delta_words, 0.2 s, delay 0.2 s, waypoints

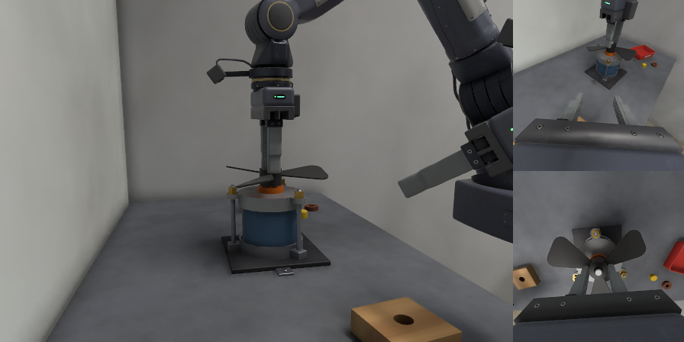R 23 84 613, 0 100 0, -19 0 98, 35. L 188 78 420, -64 53 55, 65 0 76, 56. Base. Camera 235, 0 15 99, 100 1 0

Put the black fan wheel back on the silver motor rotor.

R left 1 down 2 tipright 1 close 35 L left 1 close 1
